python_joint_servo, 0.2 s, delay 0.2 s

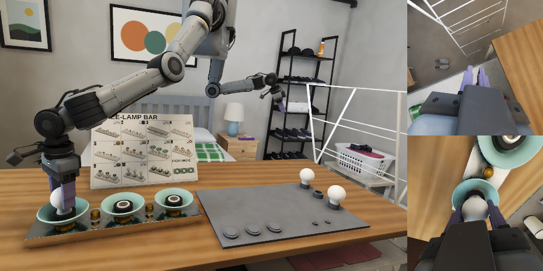R joints -8 40 129 35 45 -65 129, -179 -749 101, 0 0 -100, 93 -37 0, 55. L joints -14 9 2 124 -5 -82 4, 438 301 271, 48 13 -87, -4 -98 -17, 14. Torso joints 778. Base. Camera 292 -1194 446, -22 94 -26, 97 24 8
right.servo_j([-0.132, 0.705, 2.246, 0.604, 0.794, -1.141, 2.248])
right.gripper.move(0.055)
left.servo_j([-0.243, 0.165, 0.027, 2.169, -0.093, -1.433, 0.064])
left.gripper.move(0.014)
torso.move(0.778)
base.move(0.000, 0.000, 0.000)

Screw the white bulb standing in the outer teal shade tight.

right.servo_j([-0.136, 0.801, 2.437, 0.495, 0.925, -0.965, 2.750])
right.gripper.move(0.052)
left.servo_j([-0.241, 0.165, 0.027, 2.169, -0.092, -1.435, 0.064])
